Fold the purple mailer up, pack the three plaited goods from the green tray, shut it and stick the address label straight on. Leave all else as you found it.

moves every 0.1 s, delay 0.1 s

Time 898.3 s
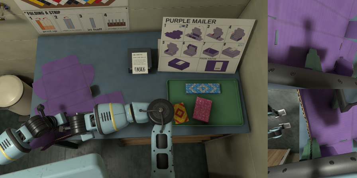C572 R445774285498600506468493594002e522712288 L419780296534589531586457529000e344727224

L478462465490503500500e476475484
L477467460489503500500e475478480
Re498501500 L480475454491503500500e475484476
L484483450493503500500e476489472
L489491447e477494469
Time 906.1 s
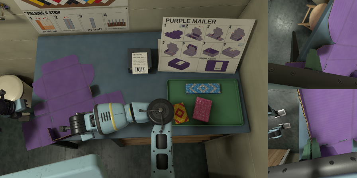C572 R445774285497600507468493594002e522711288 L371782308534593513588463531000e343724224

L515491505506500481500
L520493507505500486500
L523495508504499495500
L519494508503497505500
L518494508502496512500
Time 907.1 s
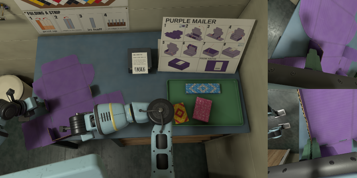C572 R445774285497600507468493594002e522711288 L391775314529590532587462530000e345721227

L514513507499499515500
L510515506497500513500
L507514504497500510500
L504512503497500507500
L501508502498500504500
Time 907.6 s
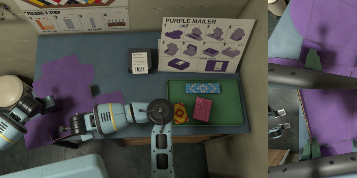C572 R445774285497600507468493594002e522711288 L397781316505595529593485533000e356720235

L500502501
L497490500499500502500
L494478500498500503500
L488470498495500504500e499478502
L482468495491503504500
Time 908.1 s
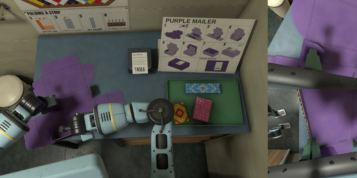C572 R445774285497600507468493594002e522711288 L396776316499596526594492533000e356714236

L481474495487516503500
L484484495484529501500
L490490496486535500500
L494493497489537500540
L497495499493539500540
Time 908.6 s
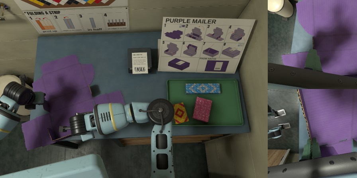C572 R445774285497600507468493594002e522711288 L388765313501600505600499498000e359709238

L500498500496539499540e508495504
L502499501498540499540
L502499501499539498540
L502500500498539498534
L502500500498537498500
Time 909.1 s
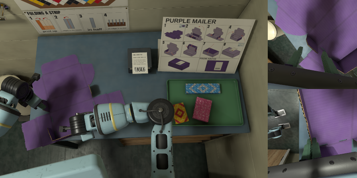C572 R445774285497600507468493594002e522711288 L388762311503600496567495426069e364708240

L502500501499529499500
L501501501499519499500
L500501501499510499500
hold
hold
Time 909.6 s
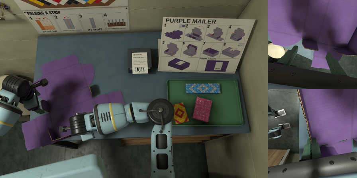C572 R445774285497600507468493594002e522711288 L389762311503600493533493406082e365708241

R500513501 L499512503
L499524504500500500500
L500534503e504513501
L500538502
L499536501
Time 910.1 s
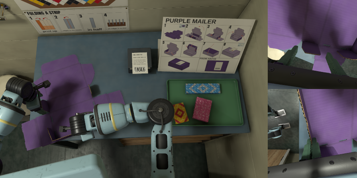C572 R445774285497600507468493594002e522711288 L389773312503600493533493406082e367714241

L500529499
L501509497498500500500
L502490495497501499500
L502482494498500499500
L502484493
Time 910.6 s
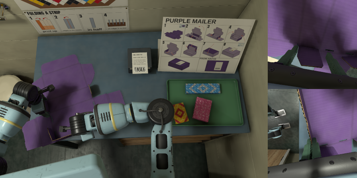C572 R445774285497600507468493594002e522711288 L390778310503600491532491406082e366716241

L503487490
L504488488
L505489486
L506491484e486492494
L506494482
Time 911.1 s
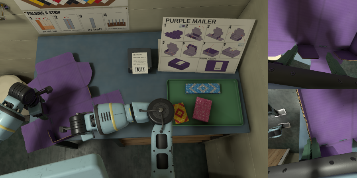C572 R445774285497600506465493594002e522711288 L391771305503600492533491406083e360713238

L506496480
L507499480
L507502480
L507506480
L506509480
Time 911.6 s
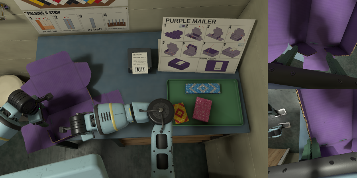C572 R445774285497600506465493594002e522711288 L394766296502600493533493406083e352710234

L505512483
L504514486
L503516490497500499500
L501516493499500499500
L500517496500501500500
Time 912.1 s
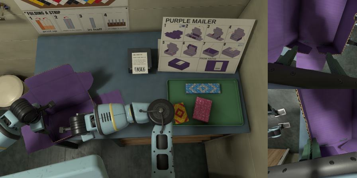C572 R445774284497600507465492594002e522711288 L397767288502600495533495406081e347711230

L499517499501501500500
hold
L499515500497500499500
hold
hold
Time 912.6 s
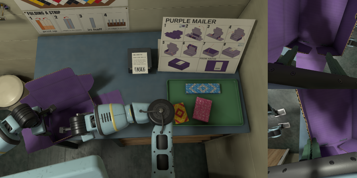C572 R445774284497600507465492594002e522711288 L398767287500600501533501405081e346711229

L499513499494500498500
L500512497492500497500
L500511496492500497500
L501511495493500497500
L501511495
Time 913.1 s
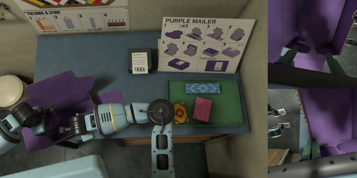C572 R445774284497600507465493594002e522711288 L398767286501600495533495406081e347712230

L501511495
L500511496498500499500e499502499
L500510497499500500500e498501498
L499510499500500500500e498503498
L499510500501500500500e497502498
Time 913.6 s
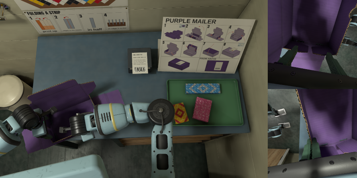C572 R445774284497600507465493594002e522711288 L399768284502600495533495406082e346712229

L499509500501500500500e498502499
hold
hold
R500507502 L499506501
R500503501500502499513 L500504501499500500500
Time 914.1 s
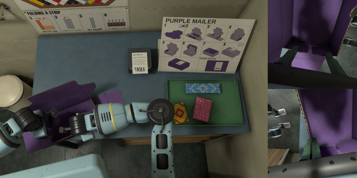C572 R445774284497600506465493594002e522711288 L399769283501600499533499405082e345711228

R500502501
L500504500
hold
R500497500 L500504499499500499500
R500484500
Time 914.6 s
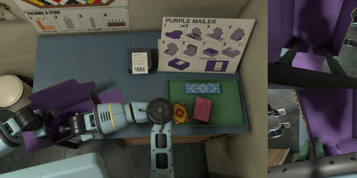C572 R445774285498600507467493594015e522711288 L399769284500600499533499406082e345711228

R500473502500501501500
R502475507502512505500
R503484513503525509521
R504493516503533511500e518499498
R504499517503538512500e517501497
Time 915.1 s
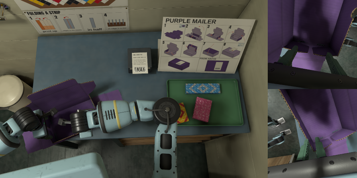C572 R446763289490599513500487599033e528707288 L399769284501600499533499406082e345711228

R504500518503539512500e515504497
R505500518503539512500e513507497
R506502518503539512500e511508498
R505502519503539513500e509508498
R505505519504537513500e506511498
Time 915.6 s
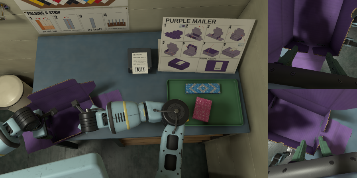C572 R449764298483595528564489576036e534709287 L399769284501600499533499405082e345711228

R503511520505534512500e502514499
R498529521507524511500e499523498
R493542521509513510500e498529497
R493538516508506507500e498524497
R495526509505503504464
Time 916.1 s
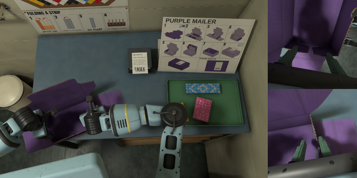C572 R448777310481586547592499539036e535719286 L399769284501600499533499406082e345711228

R497512505
R499505501501500501500
hold
hold
R498501499
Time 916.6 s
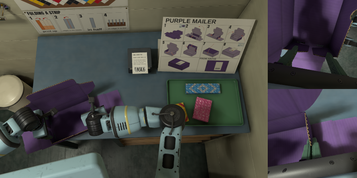C572 R448782312480584551593500536002e534724285 L399769284501600499533499406082e345711228

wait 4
R498504499 L490495499500494500500
R498506499 L481487497501486501500
L477488495501476500500
L477495492500468500460
L475500490499464500460
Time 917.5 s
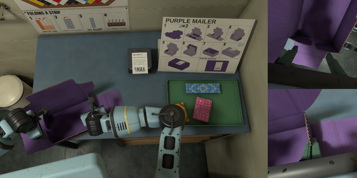C572 R448782312480584551593500537002e534724285 L392765282500600501552500414082e340709224

L473502489500463500460e483499482
L472506489500463500460
L471509490500463501460
L469514491500464502464
L467518493500464502500
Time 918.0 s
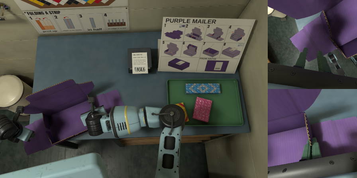C572 R448782312480584551593500537002e534724285 L376768276499600500597501474014e330711212

L466520494500464503500e490505484
L468519494500465503500e491504485
L476515495500473502500e493504488
L484511496500483501500
L492505499500491501500
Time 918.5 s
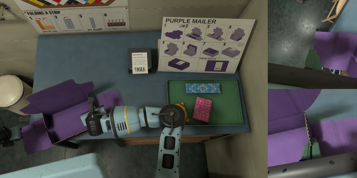C572 R448782312480584551593500537002e534724285 L360777272495600499594505533000e326714205

hold
L500500501
hold
hold
hold
L500500500
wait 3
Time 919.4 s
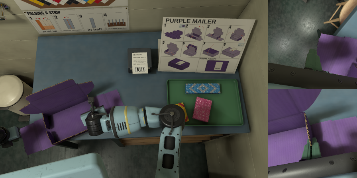C572 R448782312480584551593500537002e534724285 L359777272495600498593505537000e326714205

L500505500
L500510499
L500515499500499500500
L500516499
L500514499
L500510500
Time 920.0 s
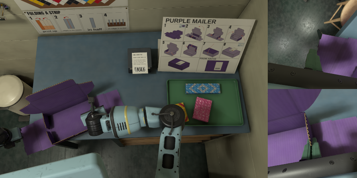C572 R448782312480584551593500537002e534724285 L359784271495600498592505538000e326717204

L500508500
L500506500
L502504501
L504502503
L505501503
